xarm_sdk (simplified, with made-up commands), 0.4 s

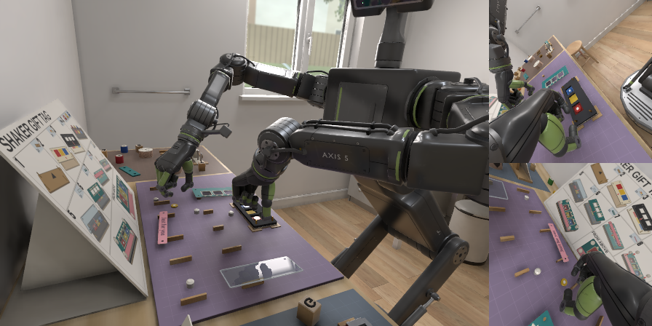R 560 -108 36, 0 -1 -100, 87 49 -1, 15, tips 17 25 106, 17 69 108, 6 43 74, -10 40 66, -21 39 59. L 413 62 38, 1 3 -100, 2 100 3, 13, tips 18 -27 107, 17 -67 108, 6 -44 74, -10 -41 66, -21 -40 58. Base. Camera 683 568 345, -40 -86 -31, -91 40 5
right.set_servo_cartesian([559.8, -108.2, 35.7, -179.7, 0.6, 119.6])
right.set_gripper_position(137)
right.move_thumb(17.4, 25.4, 106.4)
right.move_index(17.3, 68.5, 107.6)
right.move_middle(6.3, 43.2, 73.9)
right.move_ring(-10.1, 39.9, 65.9)
right.move_little(-21.3, 39.0, 59.2)
left.set_servo_cartesian([413.0, 62.2, 38.2, 178.4, 0.5, 178.9])
left.set_gripper_position(118)
left.move_thumb(18.0, -26.8, 106.8)
left.move_index(17.4, -66.7, 108.0)
left.move_middle(6.4, -43.6, 74.2)
left.move_ring(-10.2, -40.6, 66.0)
left.move_little(-21.5, -39.9, 58.3)
base.move(0.0, 0.0, 0.0)

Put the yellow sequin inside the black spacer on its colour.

right.set_servo_cartesian([567.1, -105.3, 28.2, -180.0, 0.7, 119.5])
right.set_gripper_position(136)
right.move_thumb(17.4, 25.2, 106.4)
right.move_middle(6.3, 43.2, 74.0)
right.move_ring(-10.1, 39.8, 66.0)
right.move_little(-21.0, 39.2, 58.4)
left.set_servo_cartesian([449.7, 163.5, 56.7, 173.2, 0.4, 177.6])
left.set_gripper_position(113)
left.move_thumb(16.9, -27.8, 106.8)
left.move_middle(5.7, -43.7, 73.7)
left.move_ring(-10.2, -40.4, 65.5)
left.move_little(-21.6, -39.1, 58.9)
base.move(0.0, -0.1, 0.0)
